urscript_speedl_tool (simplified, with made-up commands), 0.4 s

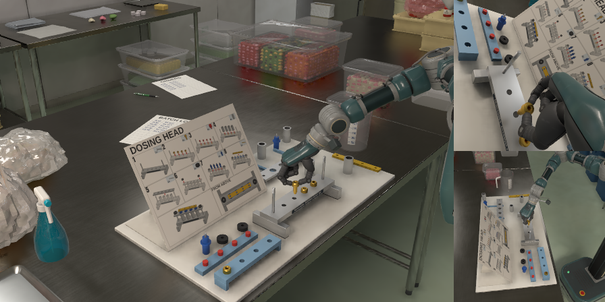R 187 753 1258, 1 100 -1, -100 1 -4, 7, tips 18 31 107, 19 61 109, 6 45 63, -10 43 56, -22 42 50. Base. Camera 861, -1 45 89, 100 1 0

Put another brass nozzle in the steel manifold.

speedl(in_tool([-0.005, -0.001, 0.021, 0.00, 0.00, 0.00]), a=5)
rq_move(255)
set_thumb([0.000, 0.000, 0.000])
set_index([0.000, 0.000, 0.000])
set_middle([0.000, 0.000, 0.000])
set_ring([0.000, 0.000, 0.000])
set_little([0.000, 0.000, 0.000])
set_base([0.000, 0.000, 0.000])
